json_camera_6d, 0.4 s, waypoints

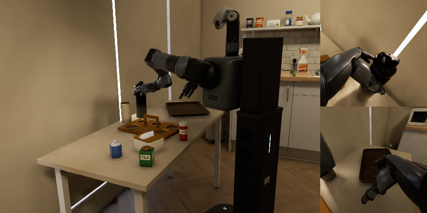R 152 -74 1758, -52 77 36, 30 -23 93, 96, tips 17 -13 122, 29 106 123, 6 107 125, -18 107 121. L -127 -105 1838, -35 31 88, 90 -14 41, 93, tips 17 8 123, 29 -102 125, 6 -101 125, -13 -40 66. Base. Camera 1269, -3 -97 -24
{"right": {"position": [0.152, -0.074, 1.758], "rotation": [-0.801, -0.589, 0.106, 0.296, -0.234, 0.926], "gripper": 0.096, "thumb": [0.017, -0.013, 0.122], "index": [0.029, 0.106, 0.123], "middle": [0.006, 0.107, 0.125], "ring": [-0.018, 0.107, 0.121]}, "left": {"position": [-0.127, -0.105, 1.838], "rotation": [-0.246, -0.941, 0.233, 0.903, -0.135, 0.408], "gripper": 0.093, "thumb": [0.017, 0.008, 0.123], "index": [0.029, -0.102, 0.125], "middle": [0.006, -0.101, 0.125], "ring": [-0.013, -0.040, 0.066]}, "base": [0.000, 0.000, 0.000]}

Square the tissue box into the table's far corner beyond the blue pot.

{"right": {"position": [0.152, -0.075, 1.758], "rotation": [-0.801, -0.589, 0.106, 0.296, -0.235, 0.926], "gripper": 0.096, "thumb": [0.017, -0.013, 0.122], "index": [0.029, 0.106, 0.124], "middle": [0.006, 0.107, 0.125], "ring": [-0.018, 0.107, 0.121]}, "left": {"position": [-0.094, -0.189, 1.722], "rotation": [-0.190, -0.875, 0.445, 0.961, -0.073, 0.267], "gripper": 0.092, "thumb": [0.017, 0.008, 0.124], "index": [0.029, -0.101, 0.125], "middle": [0.006, -0.101, 0.125], "ring": [-0.013, -0.040, 0.067]}, "base": [0.000, 0.000, 0.001]}
